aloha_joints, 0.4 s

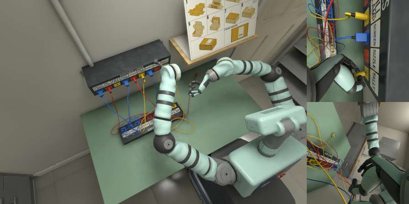R joints 127 40 -67 82 -60 50 72, 531 167 1120, 55 66 -50, -77 64 0, 13, tips 15 22 90, 14 58 91, 5 37 63. L joints 135 72 -84 77 -99 87 -34, 687 210 1145, 76 -59 -28, 8 -34 94, 3, tips 14 -26 90, 16 -46 92, 6 -38 53. Torso joints 105. Base. Camera 204 496 1806, 43 -17 -88, -43 -90 -3
[2.353, 1.265, -1.463, 1.352, -1.725, 1.526, -0.586, 0.04, 0.014, -0.026, 0.090, 0.016, -0.046, 0.092, 0.006, -0.038, 0.053, 2.212, 0.692, -1.174, 1.424, -1.044, 0.864, 1.248, 0.16, 0.015, 0.022, 0.090, 0.014, 0.058, 0.091, 0.005, 0.037, 0.063, 0.105, 0.000, 0.000, 0.000]

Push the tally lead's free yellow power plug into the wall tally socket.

[2.349, 1.247, -1.464, 1.320, -1.722, 1.525, -0.603, 0.00, 0.018, -0.047, 0.077, 0.022, -0.024, 0.071, 0.006, -0.038, 0.053, 2.210, 0.690, -1.174, 1.420, -1.043, 0.866, 1.244, 0.16, 0.014, 0.021, 0.090, 0.014, 0.058, 0.091, 0.005, 0.037, 0.063, 0.105, 0.000, 0.000, 0.000]
